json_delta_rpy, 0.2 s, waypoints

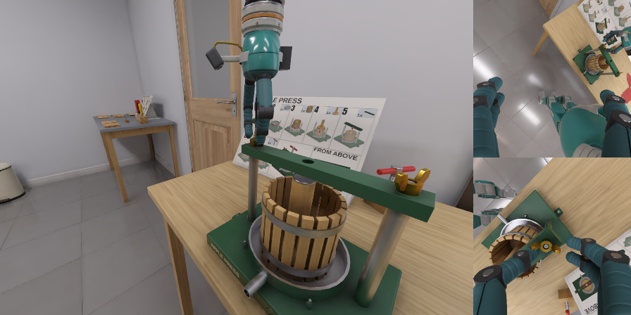R 502 -8 211, 1 0 -100, 99 14 1, 35, tips 0 -26 145, 12 27 147, -12 26 146. L 251 413 485, 37 -30 -88, 3 -94 33, 126, tips 0 75 145, 12 -74 147, -12 -74 147. Base. Head 4 21. Camera 201 7 279, 93 7 -36, 8 -100 0

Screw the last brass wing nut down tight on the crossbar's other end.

{"right": {"position": {"x": -6.9, "y": -1.5, "z": 0.0}, "rotation": {"roll": 0.1, "pitch": 0.0, "yaw": 0.0}, "grip": 0.31, "thumb": {"thumb_x": 0.0, "thumb_y": -4.0, "thumb_z": 1.0}, "index": {"index_x": 0.0, "index_y": 0.3, "index_z": 0.1}, "middle": {"middle_x": 0.0, "middle_y": 0.1, "middle_z": -0.1}}, "left": {"position": {"x": -0.4, "y": 0.3, "z": 0.3}, "rotation": {"roll": 0.0, "pitch": -0.1, "yaw": 0.0}}, "base": {"forward": -0.1, "left": -0.1, "turn_left": 0.0}}
